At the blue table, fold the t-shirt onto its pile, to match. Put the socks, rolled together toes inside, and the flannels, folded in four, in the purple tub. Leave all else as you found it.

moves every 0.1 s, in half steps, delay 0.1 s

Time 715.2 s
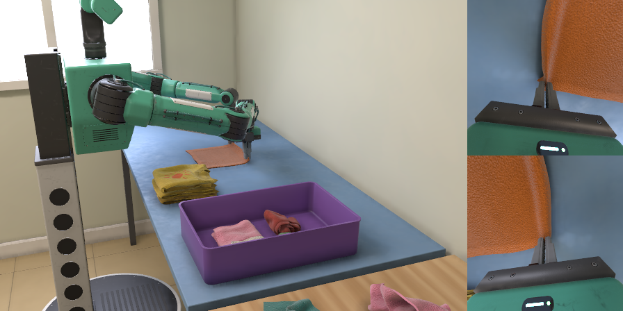C520 R511679737504600501595496532004e497615645 L493679788504600501405504468004e402616816

R480458491504500491500 L481456491504500491500
R476460488505500489500 L475458492504498491500
R472462487503500488500 L472462489505498489500
R468468486503500488500 L468466488505500489500
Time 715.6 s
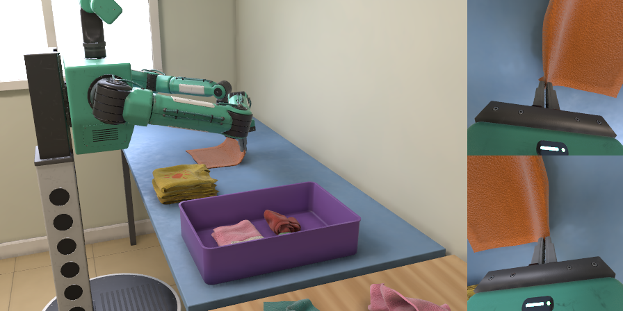C520 R506670735512599504594487532004e499611641 L489670786512599504406513467004e396613820

R468472486502500490500 L466472488505500489500
R472478489502500490500e506484493 L470478489504500491500
R476482490502500492500 L475482492504500493500
R485490492 L485490494
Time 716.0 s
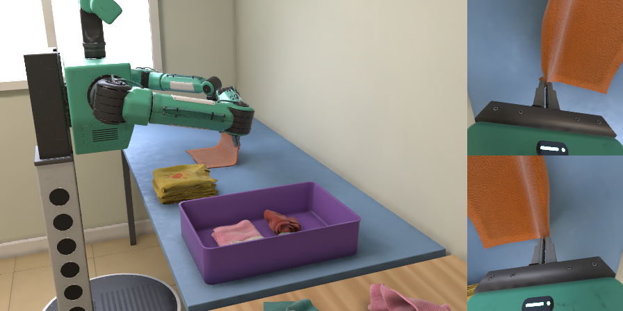C520 R500665734519598507593480532004e501608638 L482665784519598507408520468004e388611823

hold
hold
hold
hold
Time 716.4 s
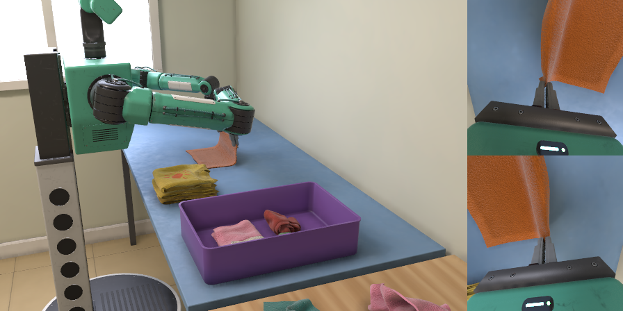C520 R499665733519598507593480532004e501608638 L482665784519598507408521468004e388611823

R489496495501500496500 L489494495501500496500
R481492493502500492500 L480490491502500492500
R475490492503500488500 L472490489504502491500
R474492490505500489500 L470492489504500491500
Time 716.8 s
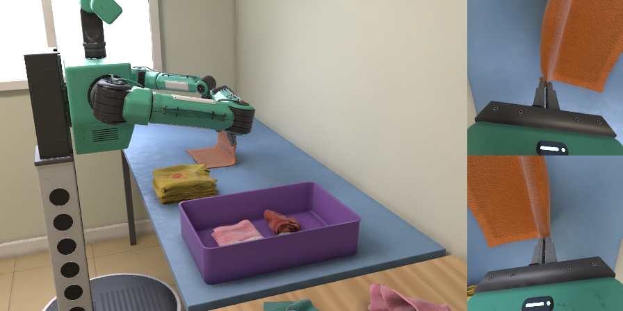C520 R496664733523597508592475531003e501608638 L478664783524597508409525469004e383610824

R470496489505500487500 L468494486505500489500
R468498488505500487500 L466496486503500486500
R464500487503500486500 L464500485503500486500
R463502485503500486500 L462502487505500489500
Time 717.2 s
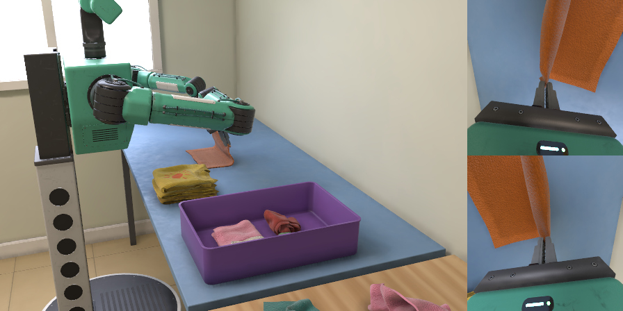C520 R489664730533594511589465530003e501608637 L471663780533594511411535469004e375609825

R461510484503500486500 L460510486505500489500
R461518484505500489500 L459518484505500489500
R461522484505500489500 L461522484505500487500
R463524485503500486500 L464522485505500487500
